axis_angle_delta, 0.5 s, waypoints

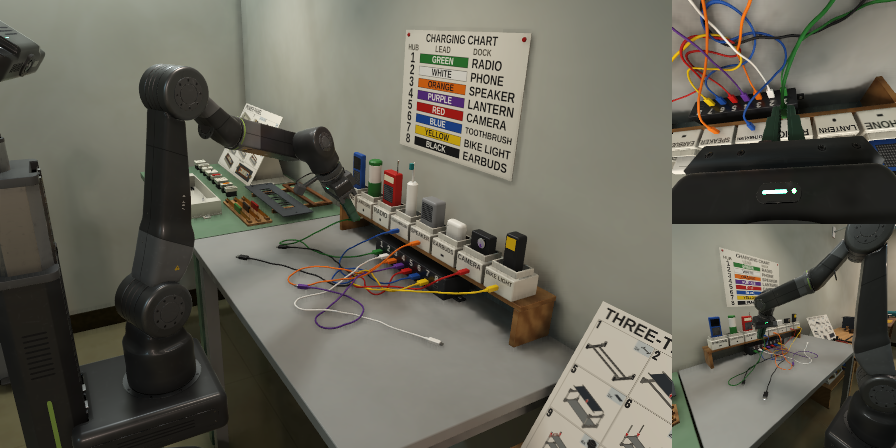R 588 89 140, 48 -4 -88, 8 100 0, 9. Base. Camera -68 -1038 610, 44 82 -36, 88 -47 1

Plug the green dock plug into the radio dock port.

position: 5.0 0.5 -1.9; rotation: -0.01 0.00 1.00 4.5; gripper: 0.0
base: 0.0 0.0 0.0
